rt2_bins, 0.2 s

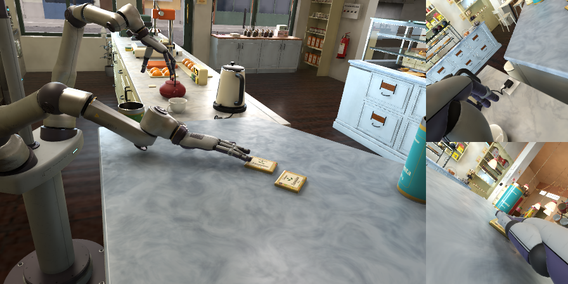R 833 -253 970, 45 -3 -89, 89 -8 45, 27, tips 61 114 82, 33 157 108, 5 160 121, -22 160 106. L 491 220 1149, 0 0 -100, -99 -17 0, 106, tips 17 12 136, 28 -115 137, 6 -116 138, -18 -116 134. Camera 903 -1116 1473, -10 90 -43, 99 14 6

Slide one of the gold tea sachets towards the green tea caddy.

0 122 123 125 129 133 139 189 128 128 128 128 128 128 128 128 128 128 128 128 128 128 128 128 128 128 0 128 128 128 128 128 128 128 128 128 128 128 128
